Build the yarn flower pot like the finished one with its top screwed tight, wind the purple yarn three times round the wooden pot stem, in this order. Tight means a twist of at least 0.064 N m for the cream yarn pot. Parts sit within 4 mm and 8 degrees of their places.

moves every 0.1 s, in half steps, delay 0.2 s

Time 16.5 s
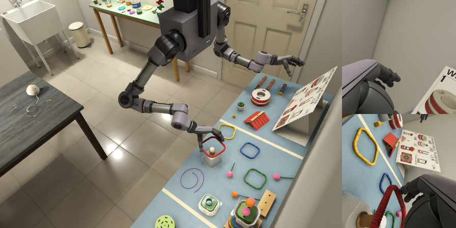C547 R525751426535576445588494548096t515482621i526609623m505603626r484601622l461598605e417706479 L671737546559551438421522443096t515512623i526395624m505394625r484394622l460398603e565732617

hold
hold
R498502499
hold
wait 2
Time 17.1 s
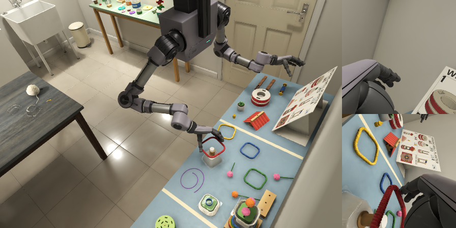C547 R524751425535576444588495548096t515482621i526609623m505603626r484601622l461598605e417706479 L671737546559551438421522443096t515512623i526395624m505394625r484394622l460398603e565732617

R498510499
R499524502
R499548502
R500568503500502500500
R500580503
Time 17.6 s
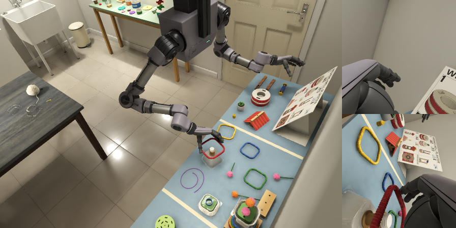C547 R524756425535576444588495548096t515482621i526609623m505603626r484601622l461598605e420710483 L671737546559551438421522443096t515512623i526395624m505394625r484394622l460398603e565732617

R500584503
R499576502
R499560502
R500546500
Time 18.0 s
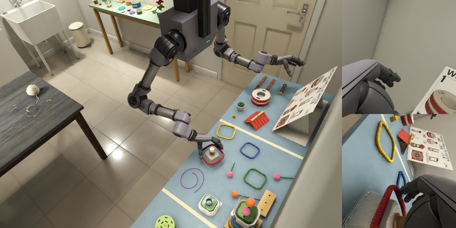C547 R524772426534575444588495547096t515482621i526609623m505603626r484601622l461598605e428720492 L671737546559551438421522443096t515512623i526395624m505394625r484394622l460398603e565732617

R500534500
R500520500
R498514499
hold
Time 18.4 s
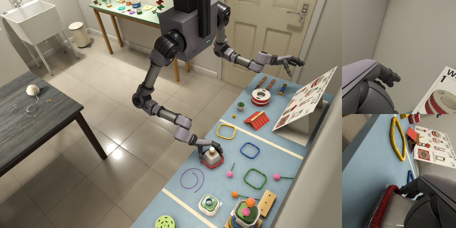C547 R524780426534575444588495547096t515482621i526609623m505603626r484601622l461598605e432723495 L671737546559551438421522443096t515512623i526395624m505394625r484394622l460398603e565732617

hold
hold
Rt500509503i499492503l500499501
Rt500503501i500497501l500500501
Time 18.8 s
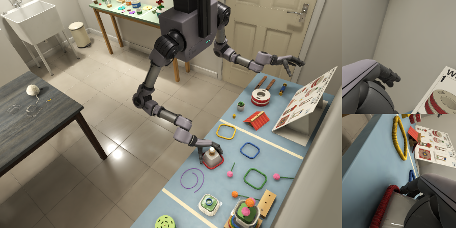C547 R524781426534575444588494547096t515482621i526608623m505603626r484601622l461598605e432723495 L671737546559551438421522443096t515512623i526395624m505394625r484394622l460398603e565732617

Rt500499500i500501500
Rm500501500r500501500l499503498
Rt501500500i500501499m500502500r500502500
Rt501500500i500502499
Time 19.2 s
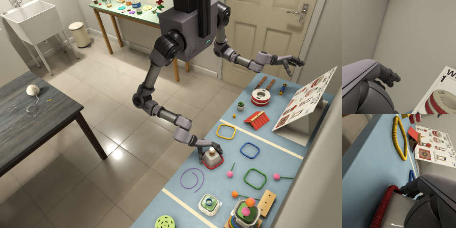C547 R524781426534575444588494547096t514479619i526609623m505603626r484601622l461597606e432723495 L671737546559551438421522443096t515512623i526395624m505394625r484394622l460398603e565732617

Rt500498499i501507497m500504499r500504500l499504498
Rt501496497i501510494m500509496r499509497l498508495
Rt501494495i501511491m500512493r499511495l497513492
Rt501495497i501510492m500512492r499514492l497515489
Rt500498499i501506495
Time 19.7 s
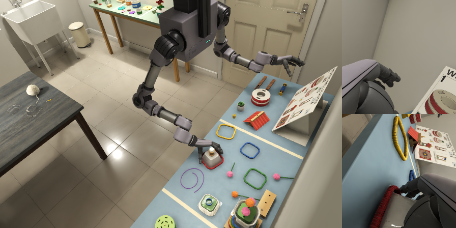C547 R524781426534576444588495547096t515475617i527615620m505610624r484608620l460602603e432723495 L671737546559551438421522443096t515512623i526395624m505394625r484394622l460398603e565732617

Ri500500499
R500498500i500497502l500502498
R499490502
R496480505t500499499
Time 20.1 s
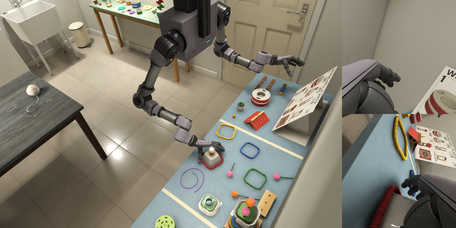C547 R524781426534575444588495547096t515473616i528621615m505619617r483620614l458614595e432723495 L671737546559551438421522443096t515512623i526395624m505394625r484394622l460398603e565732617

R494460508l499503498
R492442514
R493428522502498501500
R498426533502494501500
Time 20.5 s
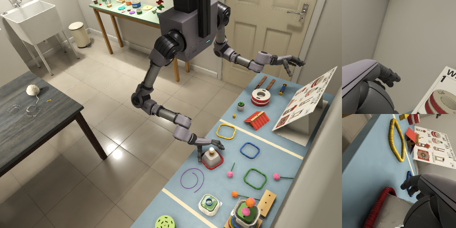C547 R523775427534575444588495547096t515475617i527619616m505620617r482620613l458613595e427719494 L671737546559551438421522443096t515512623i526395624m505394625r484394622l460398603e565732617

R515444551502486501500
R532468571502478501500
R549494586503472502500
R557506592505466504500
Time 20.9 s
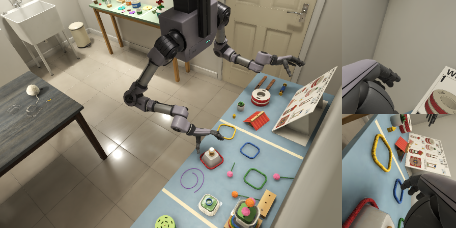C547 R524762435537576447585495553096t515475617i527619616m505620617r482620613l457615593e423717494 L671737546559551437421522443096t515512623i526395624m505394625r484394622l460398603e565732617

R560510594505462504500
R557508594503462502500l500499501
R554508592506462502500
R551508590506464502500
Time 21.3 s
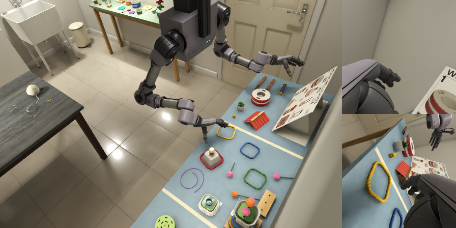C547 R536763454546578459570496571096t515475617i527619616m505620617r482620613l457615593e441729511 L671737546559551438421522443096t515512623i526395624m505394625r484394622l460398603e565732617

R538506566504472501500
R525504543504480501500
R510502520
hold
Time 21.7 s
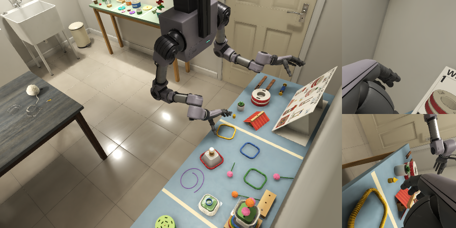C547 R546764471554579471553495585096t515476617i527619616m505620617r482620613l458614594e458734523 L671737546559551438421522443096t515512623i526395624m505394625r484394622l460398603e565732617

hold
hold
R504508498t500499500i500499501m500499501r500499501
R508520496
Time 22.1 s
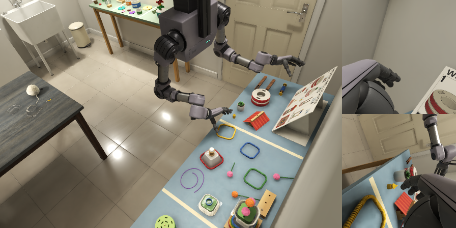C547 R546764472554580474551494586096t515476617i527619616m505620617r482620613l458614594e460734523 L671737546559551438421522443096t515512623i526395624m505394625r484394622l460398603e565732617

R514538495
R518552493
R518554493500498500500
R515548493
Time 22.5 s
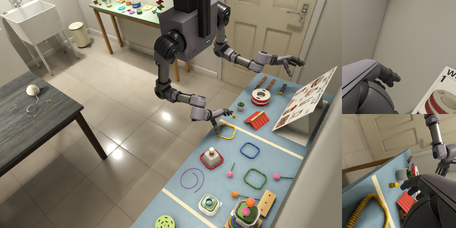C547 R548770471554580474551494586096t515475617i527618617m505619618r483619614l458614594e462735523 L671737546559551438421522443096t515512623i526395624m505394625r484394622l460398603e565732617

R509540494
R504530498
R503520500
R503512500
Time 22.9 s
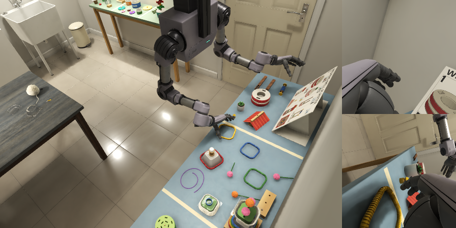C547 R551779470554580474550494586096t515475617i527618617m505619618r483619614l458614594e465736522 L671737546559551438421522443096t515512623i526395624m505394625r484394622l460398603e565732617

hold
hold
hold
hold
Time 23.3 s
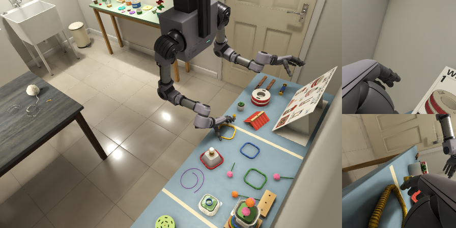C547 R551781470554580474550494586096t515475617i527618617m505619618r483619614l458614594e465736522 L671737546559551438421522443096t515512623i526395624m505394625r484394622l460398603e565732617

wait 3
Rt500501500i499494503m500497502r500495503l501497503
Rt500505501i499491505m500493504r501492505l501493505
Rt500508503i499489506m500490506r501489506l502491507
Rt500511505i499489506m500489506r501489505l502490507
Rt500510505i499489504m500489504r501489503l502491506
Rt500506503i500498501m500489502r501490501l501494503
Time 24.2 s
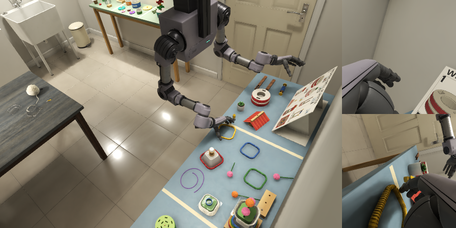C547 R551781470554580474550494586096t515480619i526609623m505611623r484610620l459607600e465736522 L671737546559551438421522443096t515512623i526395624m505394625r484394622l460398603e565732617

Rt500494497i500501500m500502499r500498500
Rt501498498i500499500m500505499
Rt501501500i500495502m500505500
Rt500505502i500494502m500499501
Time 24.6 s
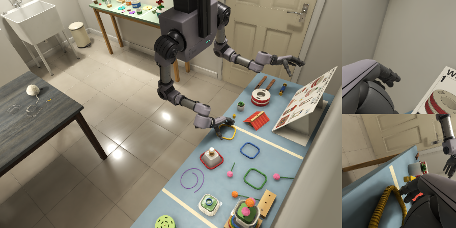C547 R551781470554580474550494586096t515482621i526607624m505603625r484600622l461599605e465736522 L671737546559551438421522443096t515512623i526395624m505394625r484394622l460398603e565732617

Rt500509502i499492502m500494501r500496500l501497502
Rr500495500
Rt501509502i499491502m500495500r501494500l501496502
R502500501t500506502i499489503m500497500
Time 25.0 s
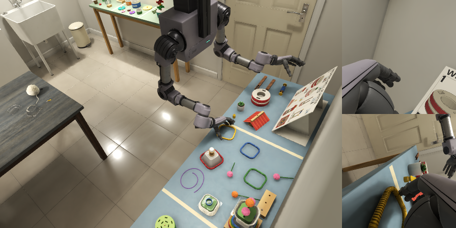C547 R551781470554580474550494586096t515484621i526604625m505603626r484600622l461598605e465736522 L671737546559551438421522443096t515512623i526395624m505394625r484394622l460398603e565732617

hold
hold
hold
hold
